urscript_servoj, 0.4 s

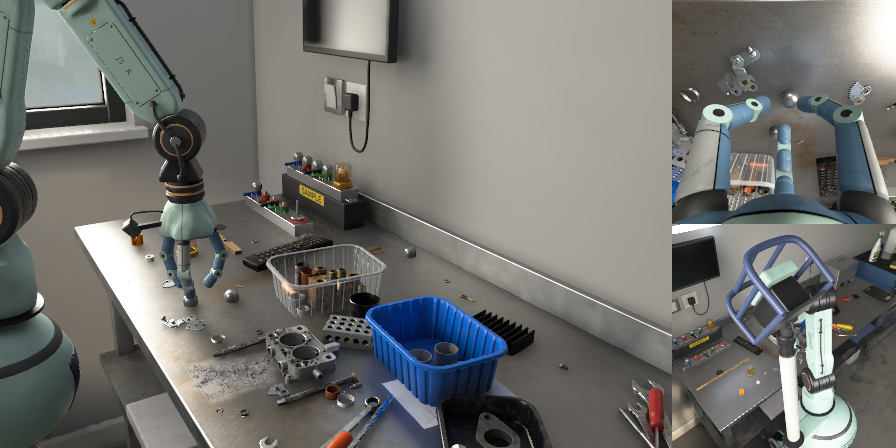R joints 21 -3 142 7 31 -87, 241 -99 42, 1 0 -100, 50 86 1, 36, tips 0 -26 147, 22 13 147, -22 13 146. Torso joints 237. Base. Camera -55 -1033 488, 49 80 -34, 85 -52 1
servoj([0.3726, -0.0486, 2.4853, 0.1254, 0.5471, -1.5163])
rq_move(191)
set_thumb([0.000, -0.026, 0.147])
set_index([0.022, 0.013, 0.147])
set_middle([-0.022, 0.013, 0.146])
set_torso([0.237])
set_base([0.000, 0.000, 0.0000])

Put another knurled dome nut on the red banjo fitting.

servoj([0.3469, -0.0116, 2.5196, 0.1317, 0.4739, -1.4984])
